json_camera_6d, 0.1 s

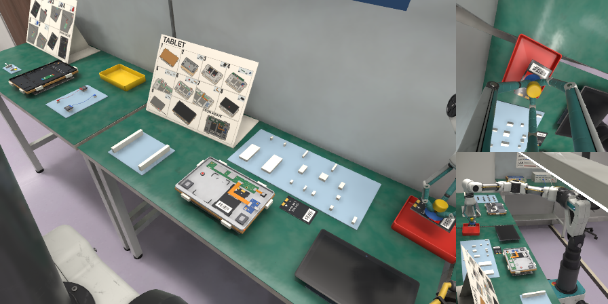R 531 145 779, -4 76 65, -74 42 -53, 7, tips 0 -8 198, 9 7 198, -8 7 197. Camera 1529, 0 -73 -68
{"arm": {"position": [0.531, 0.145, 0.779], "rotation": [0.674, 0.502, -0.542, -0.738, 0.416, -0.531], "gripper": 0.007, "thumb": [0.000, -0.008, 0.198], "index": [0.009, 0.007, 0.198], "middle": [-0.008, 0.007, 0.197]}}

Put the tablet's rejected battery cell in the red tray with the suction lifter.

{"arm": {"position": [0.548, 0.167, 0.795], "rotation": [0.736, 0.456, -0.501, -0.677, 0.462, -0.573], "gripper": 0.067, "thumb": [0.000, 0.024, 0.182], "index": [-0.043, -0.021, 0.161], "middle": [0.045, -0.016, 0.162]}}
